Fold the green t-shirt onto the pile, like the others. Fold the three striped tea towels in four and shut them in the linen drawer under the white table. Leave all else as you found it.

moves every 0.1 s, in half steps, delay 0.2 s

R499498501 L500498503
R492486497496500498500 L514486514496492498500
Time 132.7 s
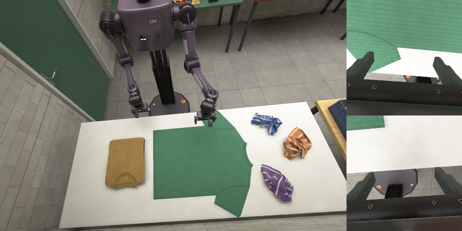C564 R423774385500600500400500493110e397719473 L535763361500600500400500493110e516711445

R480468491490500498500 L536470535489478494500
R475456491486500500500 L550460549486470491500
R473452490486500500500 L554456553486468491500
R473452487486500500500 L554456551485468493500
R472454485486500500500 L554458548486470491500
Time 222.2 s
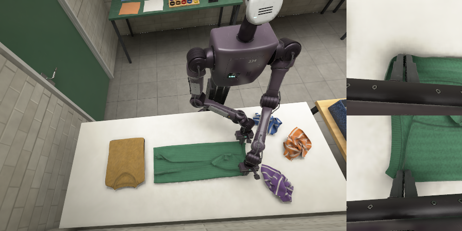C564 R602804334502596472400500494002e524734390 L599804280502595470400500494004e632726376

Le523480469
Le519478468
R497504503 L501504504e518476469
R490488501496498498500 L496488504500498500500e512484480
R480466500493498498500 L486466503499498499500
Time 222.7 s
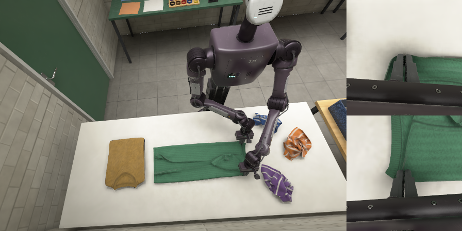C564 R602804334502596473400500494002e524734390 L599804280501595470400500494004e640722369

R467442501494500497500 L466440499499500496500
R455428502499500493500 L453426500500500492500
R455438502500500492500 L455436499500500492500
R460454499 L462452501500500494500
R466462499500500497500 L466460499500500494500
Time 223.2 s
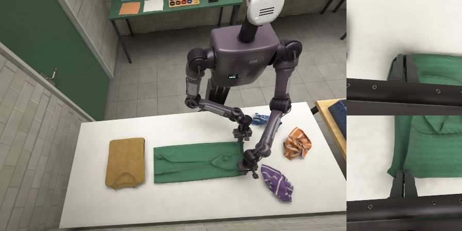C564 R596792334505595469400503493002e514734391 L593792279504595470400503493004e639720366

R468462498500500497500 L468460498
R465464498500500497500 L466462499499500496500
R462464498500500494500 L462464501500500494500
R459466501500500494500 L460466499500500494500
R459466501 L459464501500500494500
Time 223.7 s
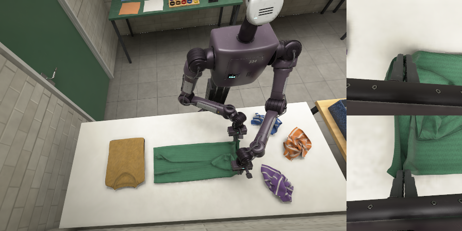C564 R586781333509595469401507493002e504733396 L583781279509595470400508494004e632718364

R446460499500500494500 L446458499500500494500
R434456497500500492500 L432454496500498492500
R429460499500502492500 L429458499500500492500
R435470499500502492500 L452474502500500494500
R460484499 L483490502
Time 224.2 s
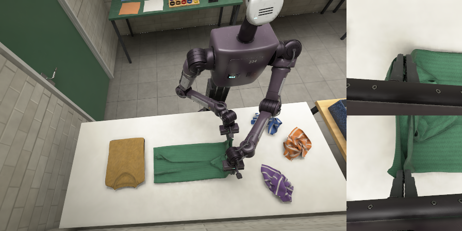C564 R571770332516594470401514493002e502732413 L568770278515594471401514493004e619712359

hold
L506500500
hold
hold
hold
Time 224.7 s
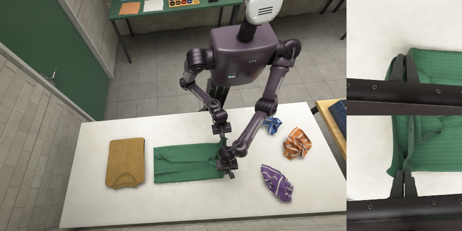C564 R562766331519594470402517494002e508731425 L562767277517594471402516493004e614708357

R503498506
R506498506 L503498506
hold
R503500503 L503498503
hold
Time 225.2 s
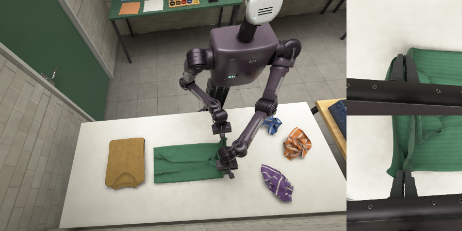C564 R562766332519594470402518494002e508731425 L562767278517594471402516493004e614708357

hold
hold
B500499500
B500494500
B500484500
B500474500
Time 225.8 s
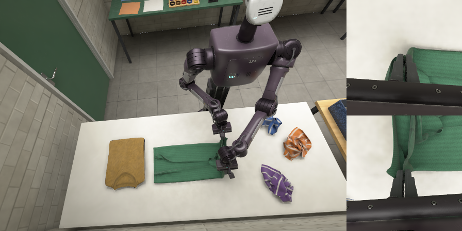C564 R562766332519594470402518494002e507731425 L562767278517594471402516493004e614709357

B500464500
B500456500
B500451500
L500498503499500499500 B500447500
B500445500
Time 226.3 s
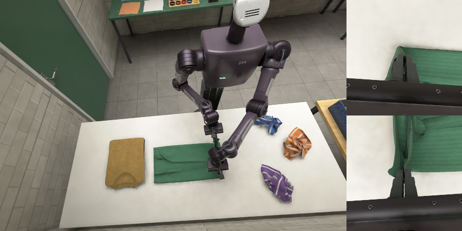C564 R550766331518594470402517494002e492731424 L549767277517594471401516493004e598708356

B500445501
L501498501 B500448501
B500452500
B500457499
B500465500
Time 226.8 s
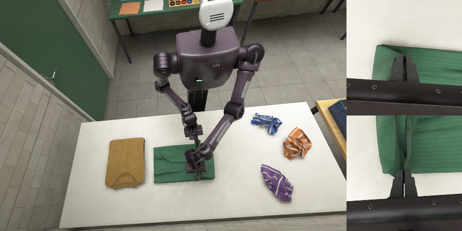C564 R519766329519594470402518493002e462731422 L519767275518594470402517493004e568709354

B500474500
B500483500
hold
hold
hold
